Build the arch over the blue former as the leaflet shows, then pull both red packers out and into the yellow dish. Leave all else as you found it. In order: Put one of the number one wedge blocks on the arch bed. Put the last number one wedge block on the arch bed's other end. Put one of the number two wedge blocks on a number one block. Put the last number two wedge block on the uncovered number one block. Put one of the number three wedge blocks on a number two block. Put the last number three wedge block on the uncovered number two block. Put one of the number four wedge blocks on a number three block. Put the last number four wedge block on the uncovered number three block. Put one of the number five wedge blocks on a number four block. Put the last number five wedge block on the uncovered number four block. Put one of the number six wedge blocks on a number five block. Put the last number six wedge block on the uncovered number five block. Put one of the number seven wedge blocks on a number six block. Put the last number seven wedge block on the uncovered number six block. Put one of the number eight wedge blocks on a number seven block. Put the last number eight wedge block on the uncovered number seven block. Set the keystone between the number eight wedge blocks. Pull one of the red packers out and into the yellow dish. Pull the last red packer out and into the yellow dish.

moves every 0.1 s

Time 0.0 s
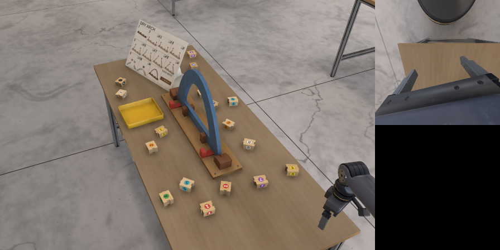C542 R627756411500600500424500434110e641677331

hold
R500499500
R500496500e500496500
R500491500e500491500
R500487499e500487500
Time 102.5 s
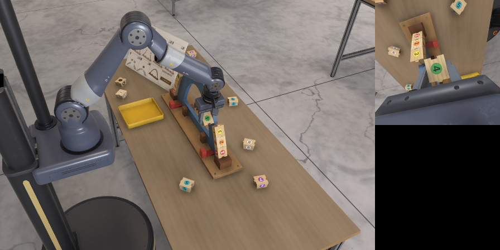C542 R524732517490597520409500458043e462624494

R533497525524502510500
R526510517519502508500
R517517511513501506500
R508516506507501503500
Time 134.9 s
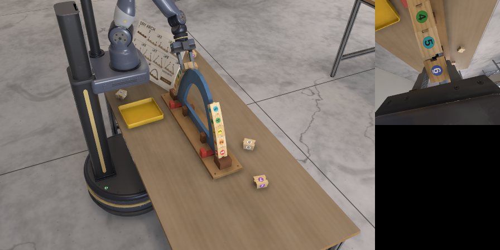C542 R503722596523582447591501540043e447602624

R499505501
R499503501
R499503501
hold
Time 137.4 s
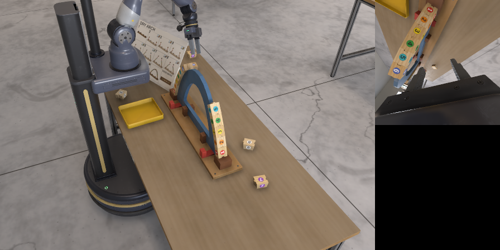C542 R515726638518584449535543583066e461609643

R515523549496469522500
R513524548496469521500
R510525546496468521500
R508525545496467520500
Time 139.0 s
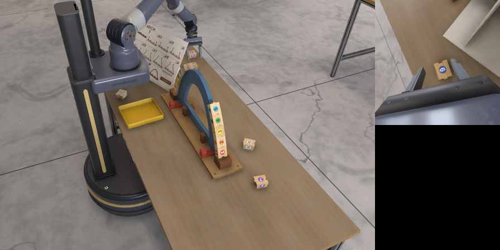C542 R514778710513586451402502479066e475664693

R496510505500496503500
R498503501
hold
hold
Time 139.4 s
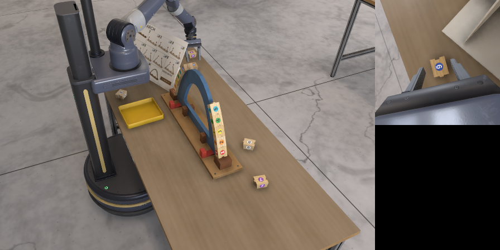C542 R513781712512586451403500475066e474667694

hold
hold
R500498499
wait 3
R500509496500499500500
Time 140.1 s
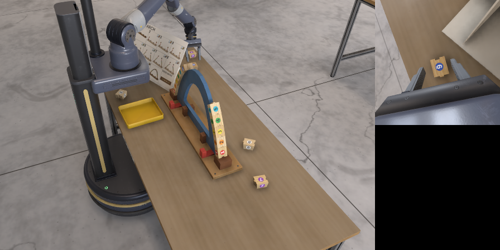C542 R513781712512587451403500475066e474667694

R500519494
R499523495
R499521498
R500516499
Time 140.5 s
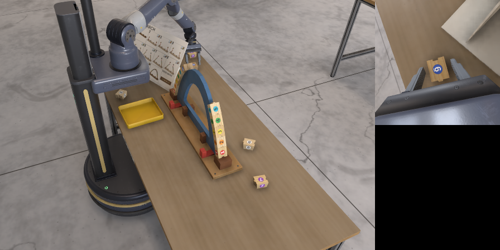C542 R513789710512586451403500475066e476673695

R500511499
R500505499
R499502499
hold
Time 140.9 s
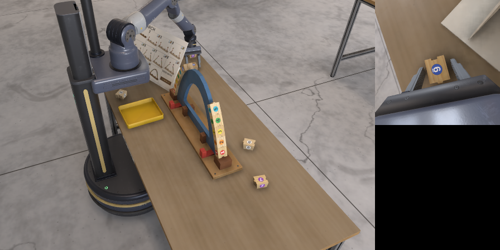C542 R513793710513586451403500475066e476676696

hold
R500499499501500500460
R500499499501500500460
R500499499500500499460
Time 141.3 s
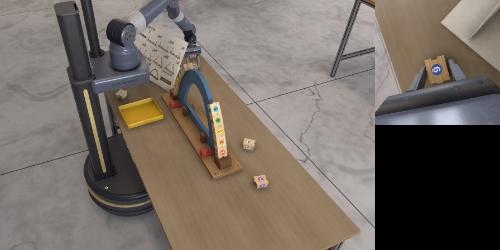C542 R513793710513587452403500475051e476676696

R499499499500500499460
R499499499500500500460
R500499499500500500490
R500497499500500500490
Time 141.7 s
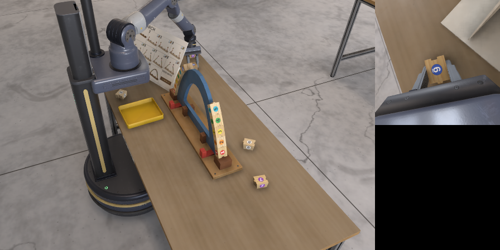C542 R513793710513587452403500474043e476676696

R502487496500500500490
R505477491501500501500
R512470480502499501500
R519469468503499501500
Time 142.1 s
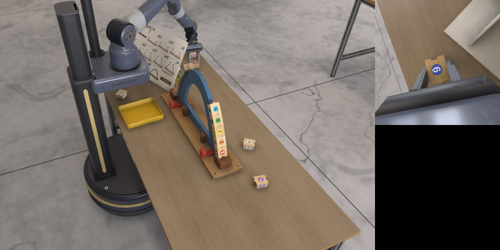C542 R515785706513587453403500474043e477667692

R524468458504500502500
R526468453504500502500
R527468450504499502500
R526469449504499502500
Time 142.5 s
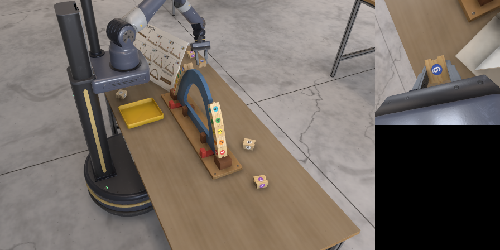C542 R526772687511590459404499473043e484650677

R525470449504499502500
R524470448504499502500
R523470447505499502500
R522471446505500502500
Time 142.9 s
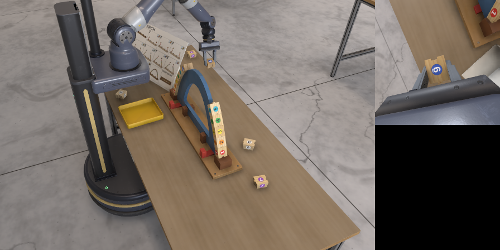C542 R537759665508594466404498471043e488637659

R520472445505499502500
R517471445505499503500
R515471445505499502500
R513472444505499502500
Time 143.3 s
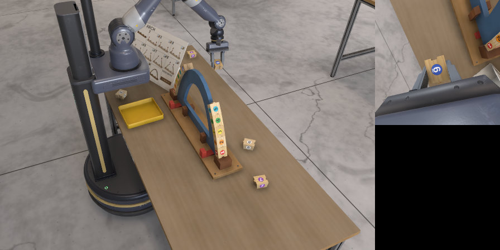C542 R544748644506596473405497470043e488628640

R511473443505499503500
R509472443506499503500
R506473442506499502500
R504473442506499502500
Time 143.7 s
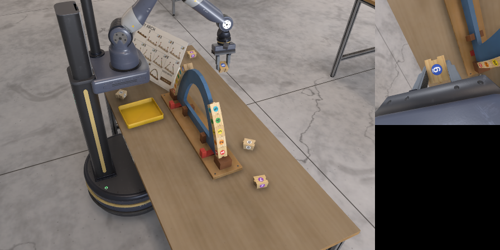C542 R548735616502598483405496468043e484622624

R501474442506499503500
R499474442507498503500
R496475442507498502500
R494475442507499502500
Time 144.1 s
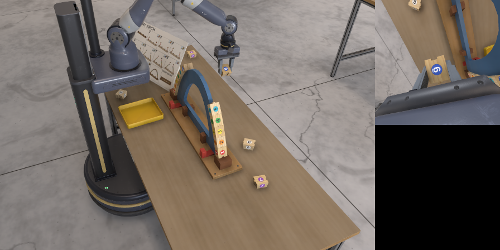C542 R548726594499600492406496466043e480620610

R491476442508499503500
R489478442508498503500
R486480442508498502500
R483481443508499502500
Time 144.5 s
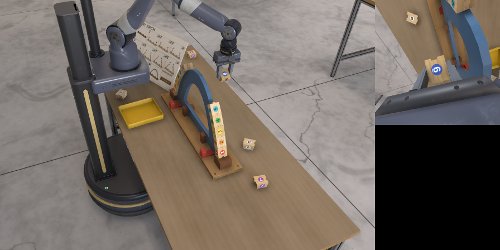C542 R543715566495600505407498463043e477621596

R479484445509499503500
R476489447509498503500
R475499456508498502500
R476508467507499502500
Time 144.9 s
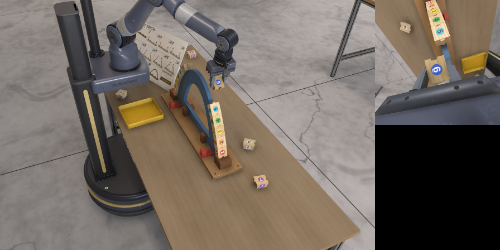C542 R533710544492598519408500460043e475627582

R482516483505499502500
R488520495503499501500
R494513501
hold
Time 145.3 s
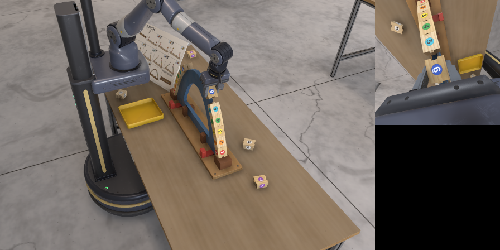C542 R528717539490597524409501459043e475630576

R499499501
hold
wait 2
R500500501
R500500502
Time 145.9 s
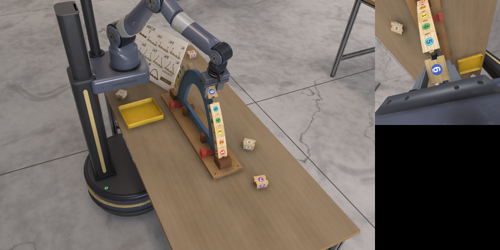C542 R528717539490597524409501459043e475630577

hold
hold
hold
R501506500501500500500
R503512500
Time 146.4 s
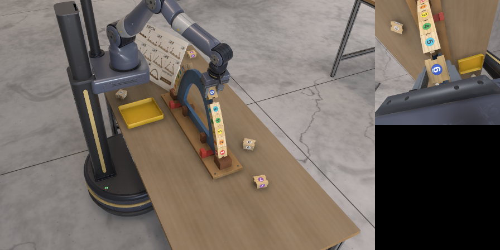C542 R528718539490597524409501459043e475631576

R502513500
R501509501
R500506500
R500504500
